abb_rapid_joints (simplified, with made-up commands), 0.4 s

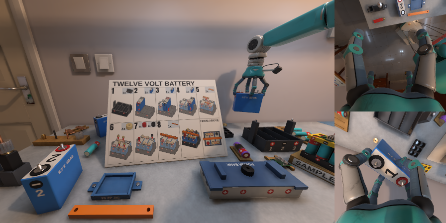R joints 70 103 -85 66 111 -82 -56, 348 -718 197, -1 0 -100, 84 55 -1, 103, tips 0 -55 123, 24 0 122, 0 61 123, -25 0 122. L joints 126 50 -78 68 -57 115 -38, 445 174 507, 0 0 -100, 0 -100 0, 126, tips 0 73 123, 73 0 123, 0 -73 123, -73 0 123. Torso joints 439. Base. Head -37 17. Camera 152 -57 277, 76 -58 -30, -60 -80 0
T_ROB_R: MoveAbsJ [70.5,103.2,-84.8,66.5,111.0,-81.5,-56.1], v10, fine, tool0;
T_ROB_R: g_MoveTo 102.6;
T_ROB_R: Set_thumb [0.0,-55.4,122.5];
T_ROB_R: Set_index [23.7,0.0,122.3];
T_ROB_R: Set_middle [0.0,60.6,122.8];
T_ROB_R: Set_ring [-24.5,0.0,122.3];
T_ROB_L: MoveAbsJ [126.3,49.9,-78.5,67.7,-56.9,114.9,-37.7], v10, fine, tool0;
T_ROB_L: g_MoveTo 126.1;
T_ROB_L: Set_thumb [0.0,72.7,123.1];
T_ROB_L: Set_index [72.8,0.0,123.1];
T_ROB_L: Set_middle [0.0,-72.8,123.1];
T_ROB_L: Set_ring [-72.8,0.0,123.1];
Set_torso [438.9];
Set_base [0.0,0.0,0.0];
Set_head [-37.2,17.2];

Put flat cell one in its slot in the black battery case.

T_ROB_R: MoveAbsJ [71.0,113.1,-80.6,81.9,110.3,-83.8,-88.2], v200, fine, tool0;
T_ROB_R: g_MoveTo 88.1;
T_ROB_R: Set_thumb [0.0,-5.5,106.7];
T_ROB_R: Set_index [-21.2,0.0,81.3];
T_ROB_R: Set_middle [0.0,-6.0,99.9];
T_ROB_R: Set_ring [21.5,0.0,81.3];
T_ROB_L: MoveAbsJ [126.2,50.1,-78.5,68.0,-56.8,114.9,-37.6], v10, fine, tool0;
Set_head [-37.1,17.1];
